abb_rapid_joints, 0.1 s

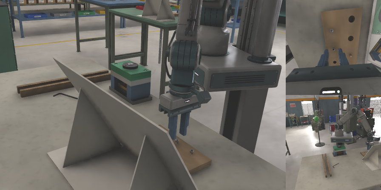R joints -51 46 7 103 -9 31 -48, 343 425 871, 0 0 -100, 93 36 -1, 28. Torso joints 590. Base. Camera 620 1087 1294, -23 -89 -40, -97 24 3
MoveAbsJ [-51.2,46.4,6.7,103.1,-9.2,31.3,-47.5], vmax, fine, tool0;
g_MoveTo 28.4;
Set_torso [589.9];
Set_base [0.0,0.0,0.0];

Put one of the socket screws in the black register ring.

MoveAbsJ [-51.2,46.8,6.7,103.1,-9.3,30.8,-47.5], vmax, fine, tool0;
Set_base [-0.1,0.0,0.0];
